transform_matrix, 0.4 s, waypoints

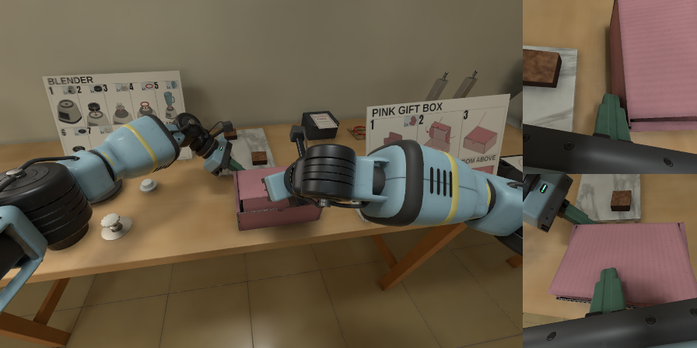R 543 -36 128, 62 28 -74, 41 -91 0, 0. L 666 54 52, -2 -71 -71, -100 4 -1, 0. Base. Head 0 43. Camera 203 0 478, 73 0 -68, 0 -100 0
right matrix: 0.674 0.408 0.616 0.543 0.298 -0.913 0.278 -0.036 0.675 -0.004 -0.737 0.128; gripper: 0.000
left matrix: -0.032 -0.999 -0.024 0.666 -0.707 0.040 -0.706 0.054 0.707 -0.006 -0.707 0.052; gripper: 0.000
base: 0.000 0.000 0.000
head: 0.001 0.747

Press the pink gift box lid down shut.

right matrix: 0.677 0.409 0.612 0.537 0.299 -0.913 0.278 -0.037 0.672 -0.005 -0.740 0.095
left matrix: -0.031 -0.999 -0.025 0.676 -0.707 0.040 -0.706 0.076 0.707 -0.004 -0.707 0.090
head: -0.002 0.747
